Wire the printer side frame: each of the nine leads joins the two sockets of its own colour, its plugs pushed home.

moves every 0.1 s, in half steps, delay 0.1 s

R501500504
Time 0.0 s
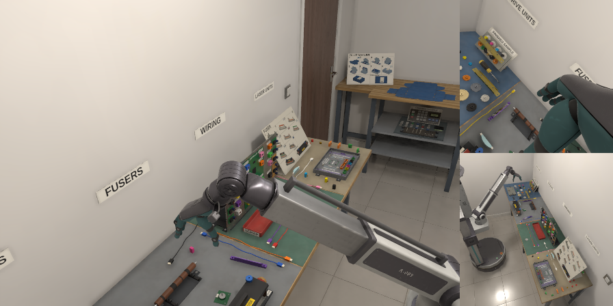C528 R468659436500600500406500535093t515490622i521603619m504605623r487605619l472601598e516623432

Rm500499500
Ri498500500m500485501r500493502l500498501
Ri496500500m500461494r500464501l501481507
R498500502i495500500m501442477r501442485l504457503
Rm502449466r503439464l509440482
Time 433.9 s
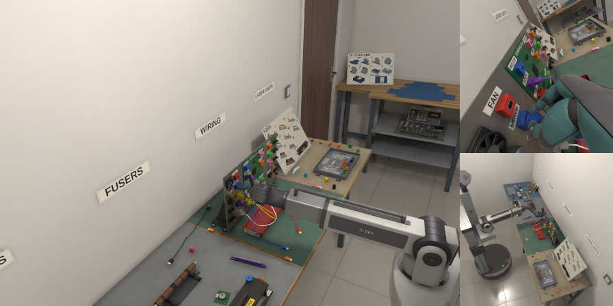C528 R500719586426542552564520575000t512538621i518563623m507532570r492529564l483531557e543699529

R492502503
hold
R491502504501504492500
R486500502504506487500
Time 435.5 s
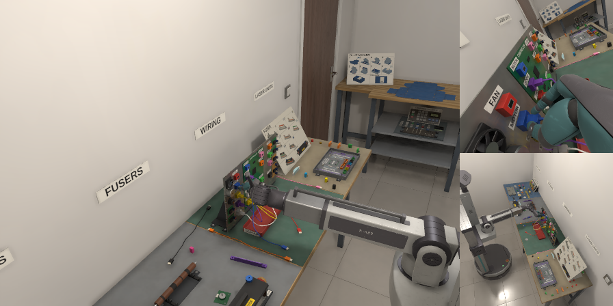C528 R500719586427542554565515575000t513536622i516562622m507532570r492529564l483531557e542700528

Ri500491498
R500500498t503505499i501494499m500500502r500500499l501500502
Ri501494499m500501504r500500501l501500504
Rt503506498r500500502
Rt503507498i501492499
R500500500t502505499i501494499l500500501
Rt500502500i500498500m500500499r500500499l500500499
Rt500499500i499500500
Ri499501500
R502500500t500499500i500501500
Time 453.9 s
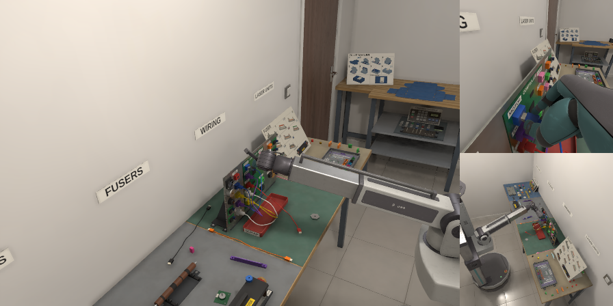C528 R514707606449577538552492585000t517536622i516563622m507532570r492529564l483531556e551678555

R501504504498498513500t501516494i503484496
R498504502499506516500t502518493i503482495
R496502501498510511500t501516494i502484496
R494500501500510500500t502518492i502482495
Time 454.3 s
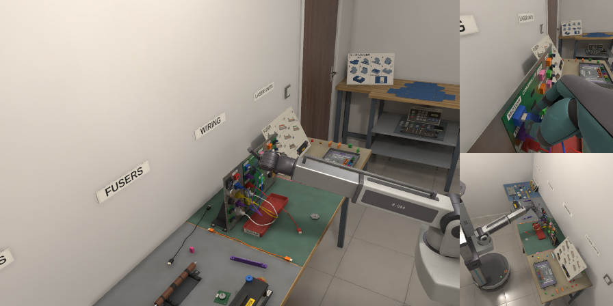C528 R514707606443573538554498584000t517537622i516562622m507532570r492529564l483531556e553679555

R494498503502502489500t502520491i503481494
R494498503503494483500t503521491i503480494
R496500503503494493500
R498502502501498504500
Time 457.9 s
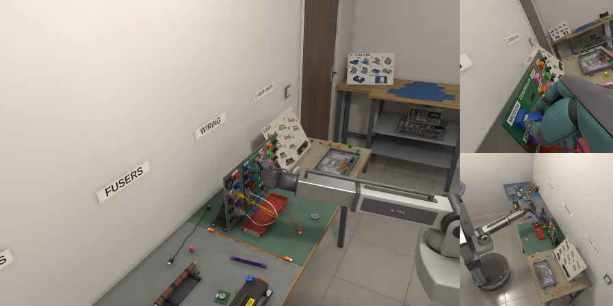C528 R513707605431540560565499576000t518538622i518563623m507532570r492529564l483531556e555694548

R495500507496490501500
R493496507487498498500t505519492i501479494
R491496504483512497500
R492498503489506498500
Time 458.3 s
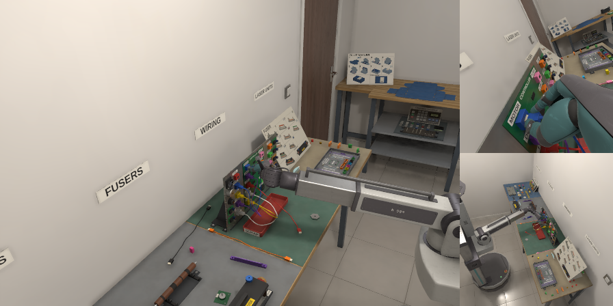C528 R513707605430544557564503577000t518538622i517563622m507532570r492529564l483531556e556692549

R495500505498492500500
R495504507509486503500t505520490i502481494
R495506507515488505500
R492504503505502505500
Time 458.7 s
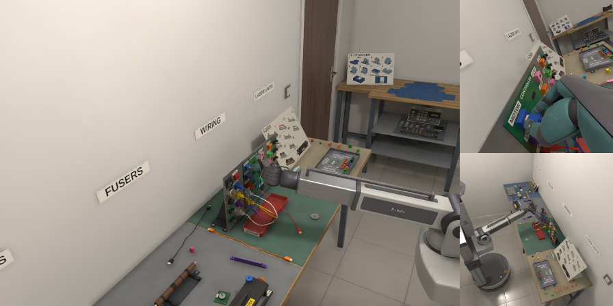C528 R513707606428543555561502579000t518537622i516562622m507532570r492529564l483531556e557691549

R490500502492514501500
R491500504494508499500
R493500505499496496500
hold
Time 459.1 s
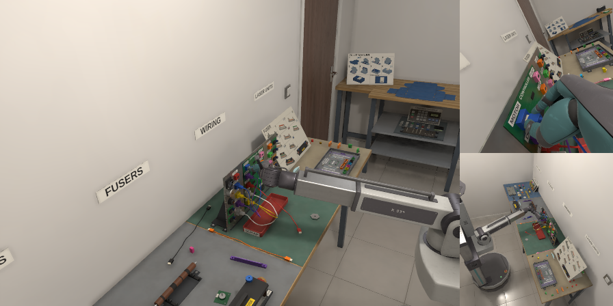C528 R513707606430543557564503577000t518537622i516562622m507532570r492529564l483531556e555692549

hold
R493502505508490501500
R493502507514482501500
R494502509509478503500
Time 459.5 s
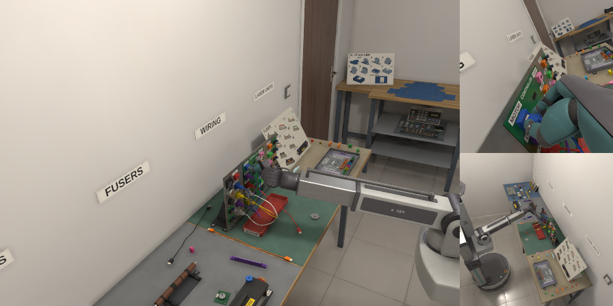C528 R513707606427541555560500580000t518537622i516562622m507532570r492529564l483531556e557693549

R494500511498480500500
R491498508487498498500
R489498504483512497500
R489500504489506498500
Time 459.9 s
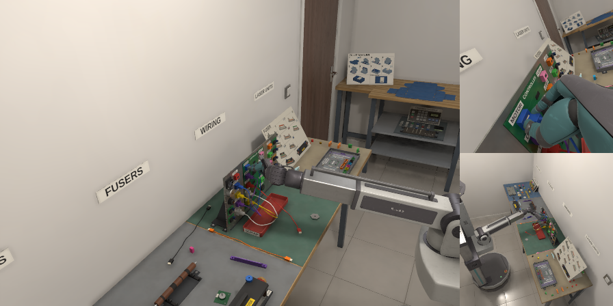C528 R513707606425544549556504582000t518537622i516561622m507532570r492529564l483531556e560691551

R491502506500492498500
R493504507509484503500
R493506507514488508500
R491506504505502505500
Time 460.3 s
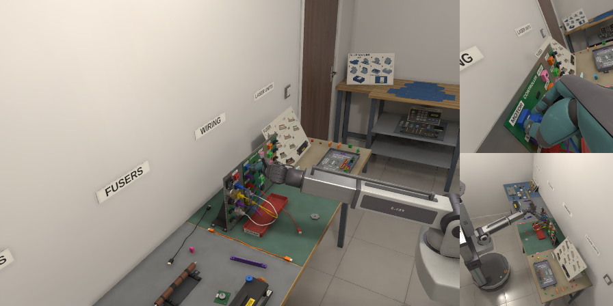C528 R513707606421541546551501586000t518536622i516561622m507532570r492529564l483531556e563693552

R488502502492514501500
R489500504492508499500
R491500506499496496500
R491502506
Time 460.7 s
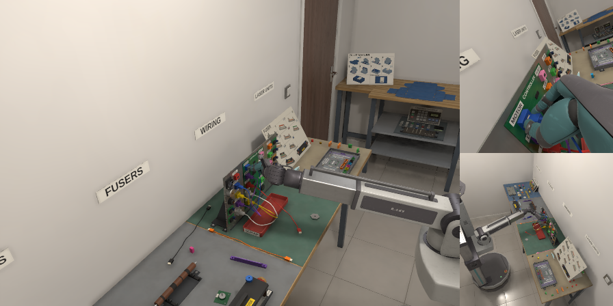C528 R513707606424543548554503584000t518537622i516562622m507532570r492529564l483531556e561692551

hold
R491502504500498500500
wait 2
R491506504509502504500
R488508502518504507500
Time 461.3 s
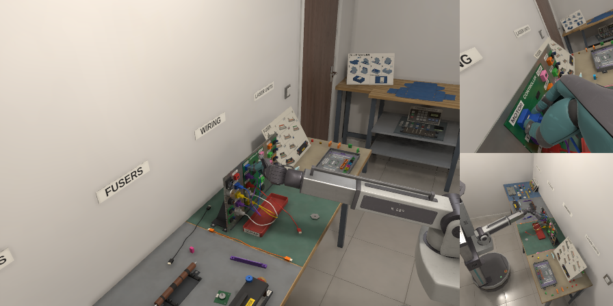C528 R513707606423542548554501584000t518537622i516562622m507532570r492529564l483531556e561693551

R489506504513496504500
R491502508500488500500
R489500506487498498500
R487500504483512497500t503520492
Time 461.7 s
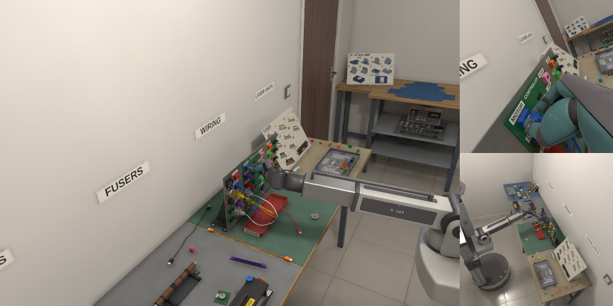C528 R513707606421537549552497586000t519537621i516562622m507532570r492529564l483531556e563696551

R489500504489506496500
R491502506500492498500
R491506508509486504500
R491508508514488508500
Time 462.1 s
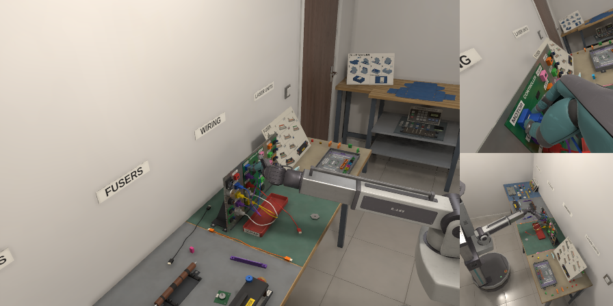C528 R513707606423542548554502584000t518537622i516562622m507532570r492529564l483531556e561693551

R489506506505502505500
R488502502492514501500
R488500502493508497500
R491500504499496496500
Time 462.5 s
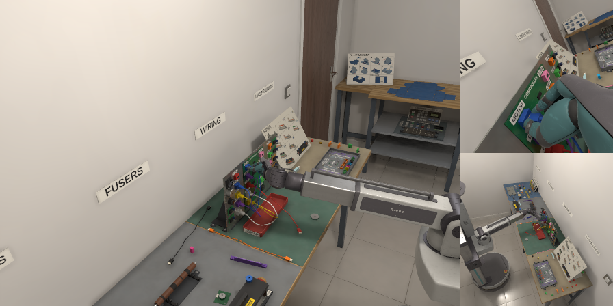C528 R512707606423538550555502583000t518538622i516563622m507532570r492529564l483531556e561694551

R493502505
R493502505500496498500
hold
hold
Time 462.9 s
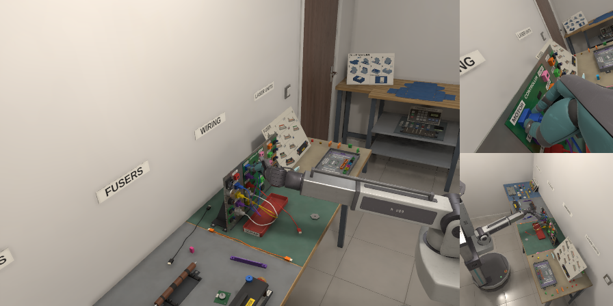C528 R512707607422540548553500585000t518537622i516562622m507532570r492529564l483531556e562694551

R491502504497502496500
R489502504495502493500
R489502506497494496500
R491504508500488500500
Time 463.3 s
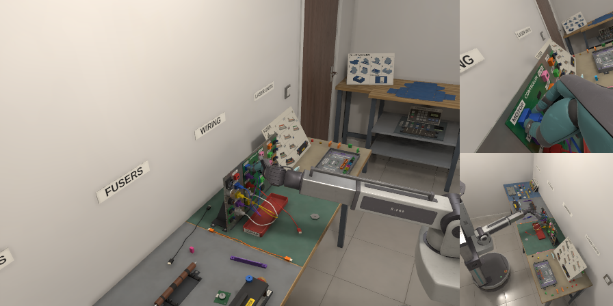C528 R512707607423542548553500585000t518538622i516563622m507532570r492529564l483531556e561693552

R491504506503492504500
R491504504503502504500
hold
hold
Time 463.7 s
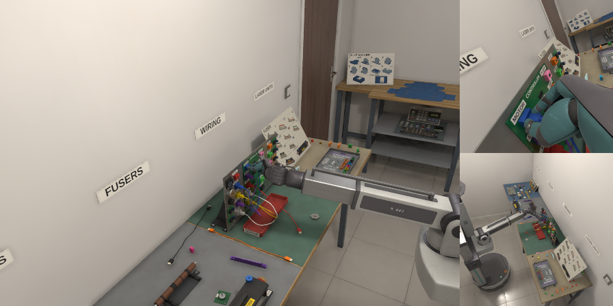C528 R512707607421541547551500586000t519538622i516563622m507532570r492529564l483531556e562694552

R494502501t503517493i503483495
R500502500t502514495i502486497
R500502500t501511496i501488497
R502500500t501509497i501490498
